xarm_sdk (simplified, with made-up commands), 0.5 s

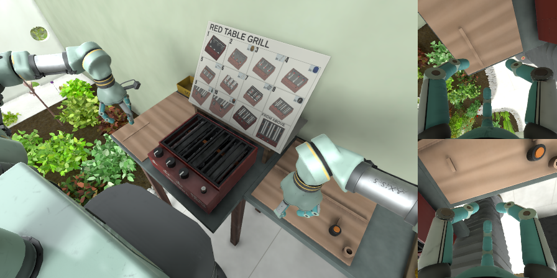R 406 -238 99, -1 0 -100, -84 -54 0, 37, tips 0 -27 147, 23 13 147, -23 14 146. L 411 419 140, 0 0 -100, -11 -99 0, 74, tips 0 45 147, 39 -22 146, -39 -23 146. Base. Camera 117 -200 676, 51 39 -77, 54 -84 -7
right.set_servo_cartesian([406.5, -238.4, 98.9, 179.8, 0.4, -57.2])
right.set_gripper_position(221)
right.move_thumb(0.0, -26.6, 146.7)
right.move_index(22.8, 13.3, 146.6)
right.move_middle(-22.6, 13.6, 146.3)
left.set_servo_cartesian([411.4, 419.4, 140.5, 179.8, 0.1, -6.1])
left.set_gripper_position(443)
left.move_thumb(0.0, 45.3, 146.6)
left.move_index(39.1, -22.4, 146.4)
left.move_middle(-38.6, -22.6, 146.3)
base.move(0.0, 0.0, 0.0)

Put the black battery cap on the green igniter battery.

right.set_servo_cartesian([441.9, -358.1, 67.7, 180.0, 0.2, -6.0])
right.set_gripper_position(219)
right.move_thumb(0.0, -26.1, 146.7)
right.move_index(22.7, 13.7, 146.6)
right.move_middle(-22.7, 13.7, 146.2)
left.set_servo_cartesian([411.5, 418.9, 140.7, 179.9, 0.2, -6.1])
left.move_thumb(0.0, 45.4, 146.5)
left.move_index(39.8, -22.3, 147.0)
left.move_middle(-38.5, -22.4, 146.2)
base.move(-0.1, -0.2, 0.0)
